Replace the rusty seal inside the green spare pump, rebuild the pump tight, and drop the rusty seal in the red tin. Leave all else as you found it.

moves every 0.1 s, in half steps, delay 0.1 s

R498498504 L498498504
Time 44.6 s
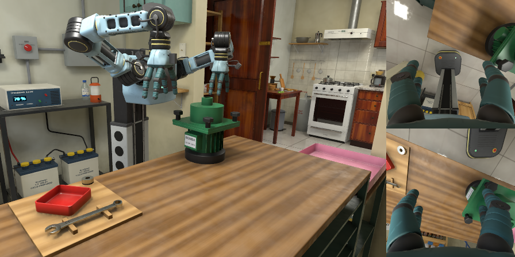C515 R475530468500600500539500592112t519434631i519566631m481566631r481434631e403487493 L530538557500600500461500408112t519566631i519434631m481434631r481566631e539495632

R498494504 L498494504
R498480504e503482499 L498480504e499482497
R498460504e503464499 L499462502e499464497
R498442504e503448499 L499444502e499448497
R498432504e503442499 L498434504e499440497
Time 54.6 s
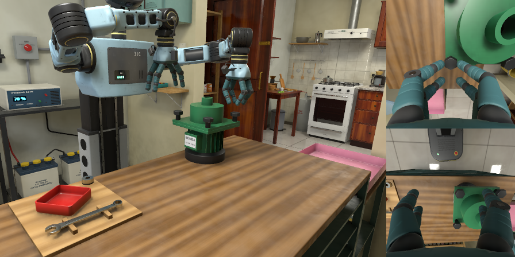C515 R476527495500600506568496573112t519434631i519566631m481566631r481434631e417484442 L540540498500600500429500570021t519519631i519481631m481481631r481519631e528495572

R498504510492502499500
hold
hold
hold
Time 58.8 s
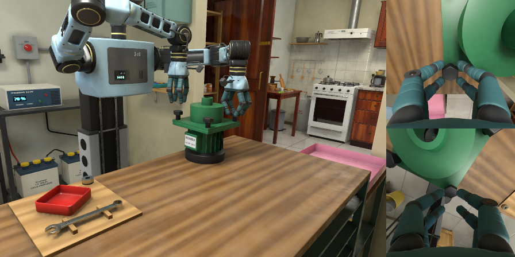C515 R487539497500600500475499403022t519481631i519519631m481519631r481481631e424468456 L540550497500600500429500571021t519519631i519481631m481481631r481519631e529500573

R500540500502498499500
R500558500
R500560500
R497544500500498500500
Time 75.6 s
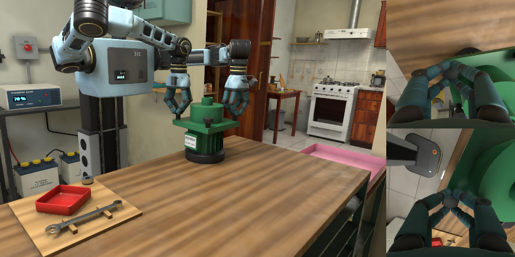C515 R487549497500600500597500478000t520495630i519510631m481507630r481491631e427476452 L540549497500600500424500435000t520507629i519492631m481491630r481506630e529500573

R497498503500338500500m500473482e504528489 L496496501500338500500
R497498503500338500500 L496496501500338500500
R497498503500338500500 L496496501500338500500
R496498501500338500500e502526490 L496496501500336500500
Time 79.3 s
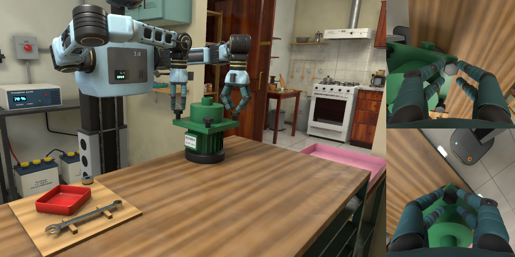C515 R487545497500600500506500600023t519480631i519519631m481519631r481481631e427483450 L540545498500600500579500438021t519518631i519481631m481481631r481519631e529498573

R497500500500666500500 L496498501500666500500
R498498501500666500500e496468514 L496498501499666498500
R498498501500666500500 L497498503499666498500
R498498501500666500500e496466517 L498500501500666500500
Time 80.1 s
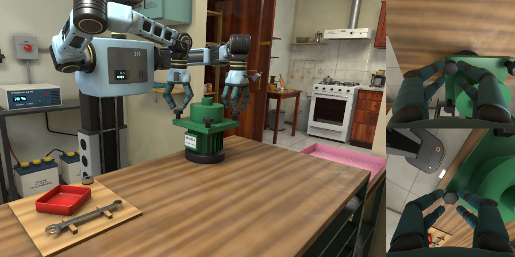C515 R487545497499600500597501474023t519480631i519519631m481519631r481481631e426473454 L540545497500600500423500436021t519518631i519481631m481481631r481519631e529499573

R496522501500558500500 L497522500500558500500
R497520500 L498520501
R497512500
hold
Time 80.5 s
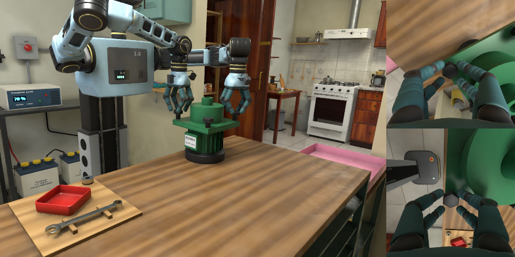C515 R487548497499600500576500435023t519480631i519519631m481519631r481481631e427471455 L540548497500600500403500474021t519518631i519481631m481481631r481519631e529501573

L496500501
hold
hold
R497500500500502500500t500506499i500495500m500495500r500504500 L497500500499498498500t500496500i500505500m500506499r500496500
R497500500500504500500 L497500500499494498500
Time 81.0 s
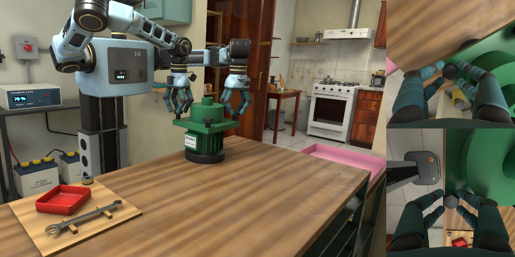C515 R487549497499600500576500435022t519480631i519519631m481519631r481481631e427472455 L540549497500600500403500475021t519518631i519481631m481481631r481518631e529501573

R497500500500506500500t500506500r500504500 L497500500499492498500
R498498501500500500500t500505500i500495500m500495500r500504500 L498498501500488500500t500496500i500505500m500505500r500496500
R498498501502470499500t500504500i500495500m500495500r500504500e500504497 L497498503500462500500t500496500i500505500m500504500r500496500
R498498501502430499500t500505500i500495500m500495500r500504500 L497498503500430500500i500505500m500504500
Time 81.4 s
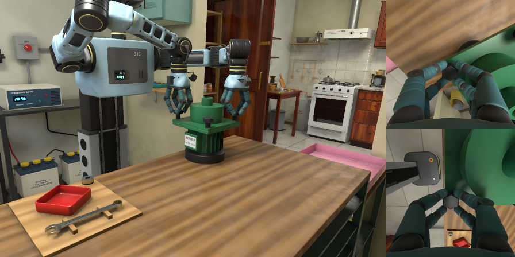C515 R487549497499600500575501434009t519488631i519513631m481514631r481486631e427472455 L540549497500600500404500470010t519513631i519487631m481487631r481514631e529501573

R496498501502388499500t500505500i500495500m500495500r500504500 L496498501500392500500t500496500i500505500m500505500r500496500
R496498501499360498500t500505500i500499500m500495500r500502500e504530483 L496498501500366500500t500501500i500505500m500499500r500496500e499492496
R496500501499344498500t500506500m500494500r500499500 L496498501500348500500i500506500m500499500r500496501
R496500501499338498500i500500499m500493499r500499500e505534485 L496498501500338500500i500507499
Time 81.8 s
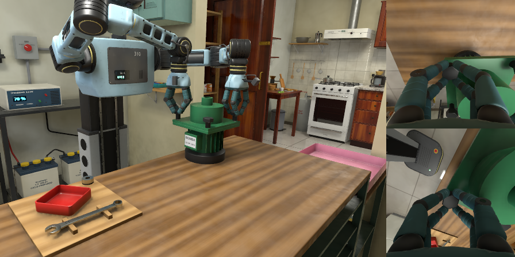C515 R487549497500600500599500485004t519491632i519511632m481511632r481488631e427474453 L540549497500600500434500425006t519512631i519489632m481488632r481511631e529501573

R498500501500334500500t500508496i500486494m500487494r500512495 L496500501500334500500r500495500
R498500501500334500500t499515491i500475487m500477486r500524488e505532488 L496500501500334500500t500497499i500509496m500507498r500493497
R497500503500334500500t499520487i500466480m500469479r500531481 L496500501500334500500t500488495i500520489m500519491r500481490
R496498501500334500500m500471480e505528490 L496500501498334501500t500481491i500530481m500528484r500471482
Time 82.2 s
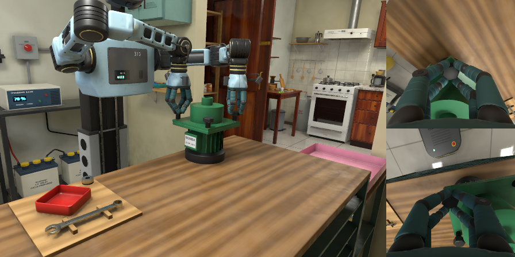C515 R487549497500600500574500567000t520495630i519509631m481507631r481490630e427480451 L540549497501600500516500401004t519512631i519491632m481488631r481510632e529500573

R496498501500334500500i500470481m500473482 L496500501498334501500t500481490i500532478m500529482r500468479
R496498501500334500500r500528483e505526493 L496498501498334501500r500470481
R497498500500334500500 L496498501500334500500m500526484r500471481
R497498500499334498500e503522495 L496498501500334500500i500530480
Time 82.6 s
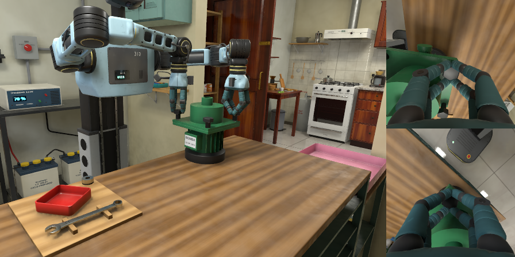C515 R487549497500600501495499600000t520497629i519508631m481505630r481491630e428484449 L540549497500600500587500451000t520509629i519493631m481493630r481507631e529500574

R497498500499334498500 L496498501500336500500i500531480
R497498500499336498500 L496498501500338500500
R497498500500346500500e506522498 L497498503498352501500
R497496500500366500500 L497496503498374501500
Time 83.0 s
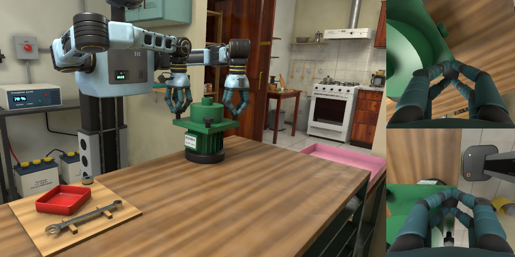C515 R487549497500600501419500559000t520497629i519508631m481505630r481491630e428488448 L540549497501600500593499536000t520509629i519494631m481493630r481507631e529500573

R497494500499406498500 L497494503500414500500
R497490500 L497490503500452500500
R498492501499478498500
hold
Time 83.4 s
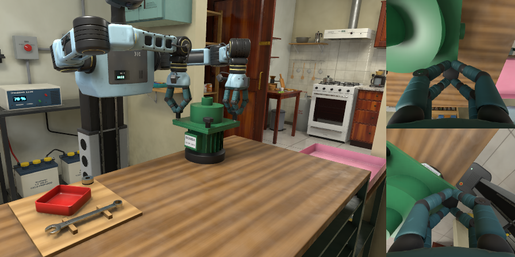C515 R487548497500600500401500513000t520497629i519508631m481505630r481491630e428490448 L540548497500600500568500574000t520508629i519494631m481493629r481507631e529500573

Lt498486493i500527483m500522487r500474484
Lt498484492i500530480m500524485r500472481
hold
hold
R497476500 L497474503
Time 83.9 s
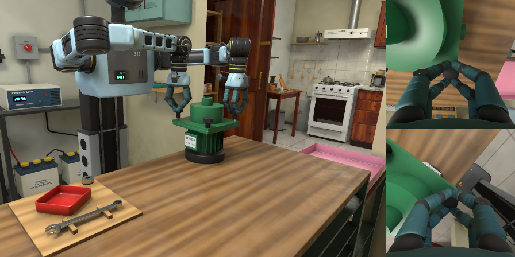C515 R487548497500600500401500511000t520497629i519508631m481505630r481491630e428490448 L540548497500600500566500575000t519508629i519494631m481493629r481507630e529499573

R495456497 L501456507
R488444479e479476491 L523466530
R475456458e463480479 L549498555t499489495i501523487m501517491r501479488
R467508439 L570544577i501522487m501516491
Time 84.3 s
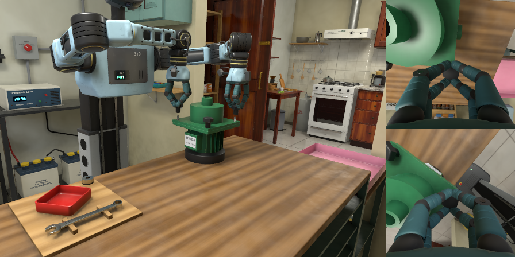C515 R486542496500600500401500511000t520497629i519508631m481505630r481491630e427488448 L541543499500600500567500575000t519508629i519494631m481493629r481507630e529498574

R462562427 L582578588i501522487m501516491
R461608423 L586602592t499489495i501523487m501517491r501479488
R461628423e445560457 L587610594i501524485m501518490r501478487e506536566
R458636423e449560465 L585612593t499486493i501527483m501521488r501475485
